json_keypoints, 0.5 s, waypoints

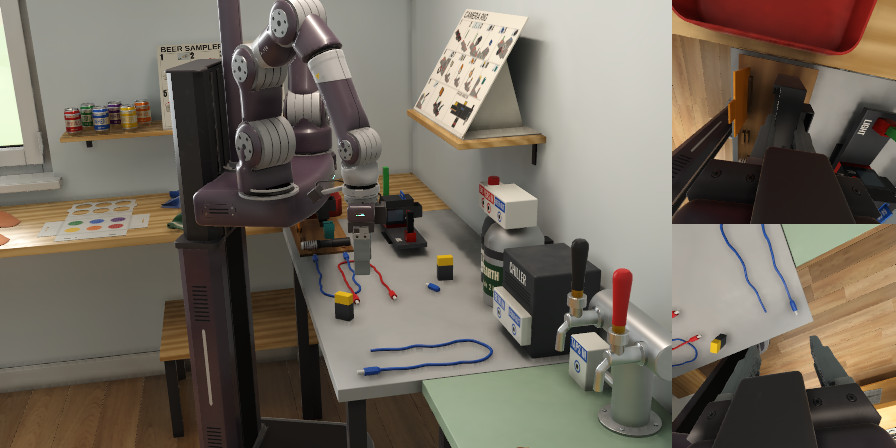R 291 -366 229, 0 0 -100, 12 -99 0, 71. L 24 483 117, 0 1 -100, 94 35 0, 26. Base. Camera 526 -1746 766, -19 93 -31, 98 19 -4
{"right": {"points": [291.6, -366.7, 348.9, 285.8, -321.0, 229.1, 296.8, -411.3, 228.7]}, "left": {"points": [24.7, 481.8, 236.7, 45.6, 490.7, 116.7, 2.9, 474.8, 116.8]}, "base": [0.0, 0.0, 0.000]}

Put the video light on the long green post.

{"right": {"points": [291.9, -367.6, 348.4, 286.1, -321.8, 228.7, 297.1, -412.1, 228.2]}, "left": {"points": [108.9, 513.2, 324.6, 126.4, 520.3, 204.5, 90.2, 506.8, 204.7]}, "base": [0.1, -0.1, 0.000]}
